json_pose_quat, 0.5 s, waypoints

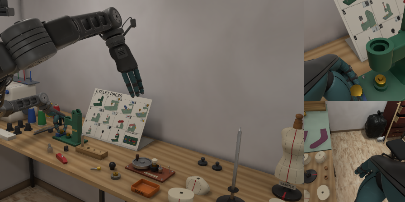R 578 13 526, 25 40 -88, 28 -90 -33, 96, tips 15 -12 123, 21 106 124, 4 106 125, -13 107 122. L 169 774 46, 14 -27 -95, -67 -73 11, 21, tips 16 -28 124, 24 -63 125, 6 -64 125, -10 -40 60. Base. Camera 543 -1082 784, 8 96 -28, 100 -8 3
{"right": {"position": [0.578, 0.013, 0.526], "rotation": [0.191, -0.963, -0.115, -0.153], "gripper": 0.096, "thumb": [0.015, -0.012, 0.123], "index": [0.021, 0.106, 0.124], "middle": [0.004, 0.106, 0.125], "ring": [-0.013, 0.107, 0.122]}, "left": {"position": [0.169, 0.774, 0.046], "rotation": [0.102, 0.923, -0.352, 0.114], "gripper": 0.021, "thumb": [0.016, -0.028, 0.124], "index": [0.024, -0.063, 0.125], "middle": [0.006, -0.064, 0.125], "ring": [-0.010, -0.040, 0.060]}, "base": [0.000, 0.000, 0.000]}

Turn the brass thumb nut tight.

{"right": {"position": [0.578, 0.012, 0.526]}, "left": {"position": [0.171, 0.774, 0.046], "rotation": [0.139, 0.714, -0.683, 0.071], "gripper": 0.006, "thumb": [0.016, -0.043, 0.120], "index": [0.023, -0.058, 0.124], "middle": [0.006, -0.058, 0.123], "ring": [-0.010, -0.042, 0.056]}}
